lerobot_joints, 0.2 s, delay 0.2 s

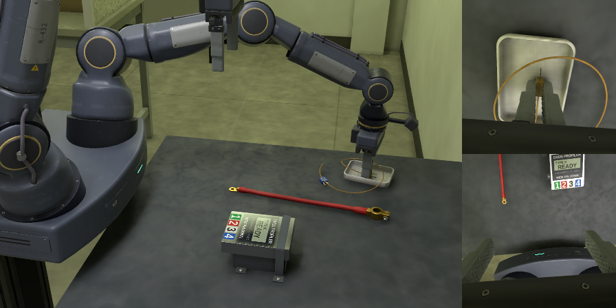R joints -43 29 6 80 -16 86 52, 375 46 386, 0 0 -100, 0 -100 0, 110. L joints 12 75 4 37 -25 66 -13, 667 304 19, 0 0 -100, -20 -98 0, 7. Torso joints 581. Base. Camera 606 -968 746, -19 86 -48, 98 21 0
{"right_j1.pos": -43.0, "right_j2.pos": 28.7, "right_j3.pos": 5.8, "right_j4.pos": 80.5, "right_j5.pos": -16.0, "right_j6.pos": 86.5, "right_j7.pos": 51.6, "right_grip.pos": 100, "left_j1.pos": 12.3, "left_j2.pos": 75.1, "left_j3.pos": 3.7, "left_j4.pos": 36.8, "left_j5.pos": -25.3, "left_j6.pos": 66.0, "left_j7.pos": -13.1, "left_grip.pos": 6, "t1.pos": 581.4, "forward.pos": 0.0, "left.pos": 0.0, "turn_left.pos": 0.0}

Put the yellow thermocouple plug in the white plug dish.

{"right_j1.pos": -43.0, "right_j2.pos": 28.7, "right_j3.pos": 5.8, "right_j4.pos": 80.5, "right_j5.pos": -16.0, "right_j6.pos": 86.5, "right_j7.pos": 51.6, "right_grip.pos": 100, "left_j1.pos": 12.3, "left_j2.pos": 75.0, "left_j3.pos": 3.7, "left_j4.pos": 36.9, "left_j5.pos": -25.3, "left_j6.pos": 66.0, "left_j7.pos": -13.1, "left_grip.pos": 16, "t1.pos": 581.4, "forward.pos": 0.0, "left.pos": 0.0, "turn_left.pos": 0.0}
